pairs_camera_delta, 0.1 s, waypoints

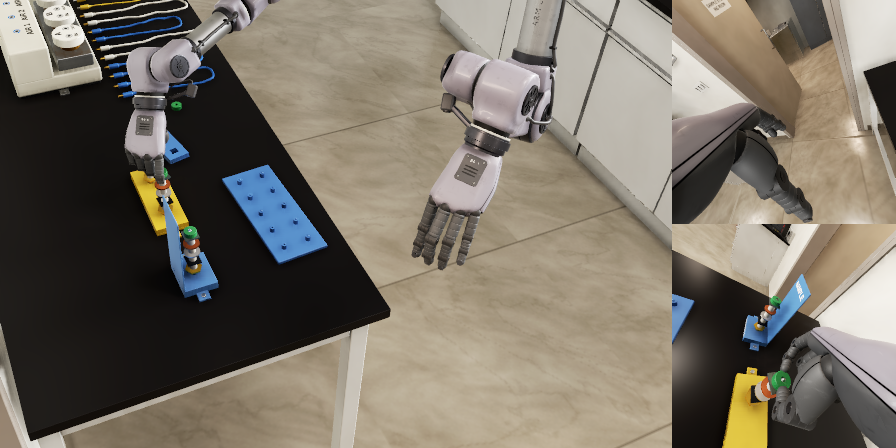R -363 -101 1726, -5 70 71, -1 71 -70, 9, tips 15 29 108, 22 62 109, 5 44 64, -12 41 57, -27 39 52. L 157 9 1237, -6 71 70, 55 -57 62, 96, tips 15 12 123, 26 -105 124, 5 -106 125, -16 -106 122, -40 -102 103. Base. Camera 1285, 5 -71 -70

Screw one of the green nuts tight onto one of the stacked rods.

R: position x=+0 y=-1 z=+1 rotation rx=-1.8 ry=+18.4 rz=+19.1 grip=-9 thumb thumb_x=+1 thumb_y=+6 thumb_z=-2 index index_x=-1 index_y=-6 index_z=-3 middle middle_x=+0 middle_y=+0 middle_z=-1 ring ring_x=+0 ring_y=+2 ring_z=-1 little little_x=+0 little_y=+0 little_z=-1 | L: position x=+0 y=+1 z=+0 rotation rx=-0.1 ry=+0.1 rz=+0.0 | base forward=+0 left=+0 turn_left=+0.0
